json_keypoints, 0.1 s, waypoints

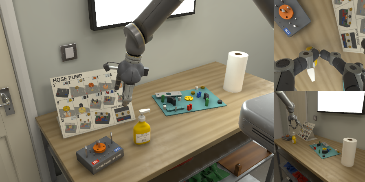R 530 369 1028, 16 14 -98, 93 -36 10, 0, tips 0 -13 175, 30 96 176, 0 11 177, -30 95 176. Base. Camera -307 716 1535, 80 -38 -46, -44 -90 -1
{"arm": {"points": [510.8, 352.6, 1145.6, 520.3, 372.9, 1027.3, 538.8, 365.7, 1029.2], "thumb": [0.0, -12.6, 174.7], "index": [30.3, 95.8, 175.8], "middle": [0.0, 10.6, 176.8], "ring": [-30.3, 94.7, 176.1]}, "base": [0.0, 0.0, 0.000]}

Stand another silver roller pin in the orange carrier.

{"arm": {"points": [464.3, 431.0, 1125.3, 472.3, 453.9, 1007.3, 491.4, 448.3, 1009.2], "thumb": [0.0, 5.8, 165.8], "index": [30.3, 95.6, 175.9], "middle": [0.0, -17.3, 161.5], "ring": [-30.3, 94.6, 176.1]}}
